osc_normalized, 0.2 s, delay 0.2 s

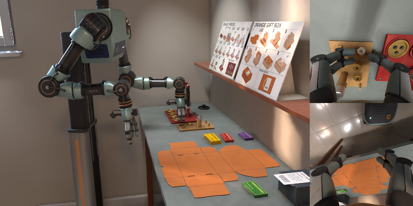R 216 -249 127, 14 0 -99, 0 100 0, 74, tips 0 -46 145, 12 45 147, -12 45 147. L 408 270 43, 0 1 -100, -24 97 1, 26, tips 0 22 129, 12 -21 131, -12 -21 131. Base. Camera 513 -1608 645, -13 96 -25, 99 13 -4

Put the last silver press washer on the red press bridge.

[0.000, 0.000, 0.000, 0.000, 0.000, 0.000, -0.18, 0.000, 0.000, 0.000, 0.000, 0.000, 0.000, 0.000, 0.000, 0.000, 0.000, 0.001, -0.002, 0.000, 0.003, 0.004, 0.59, 0.000, 0.000, 0.000, 0.000, 0.000, 0.000, 0.000, 0.000, 0.000, 0.000, 0.000, 0.000]
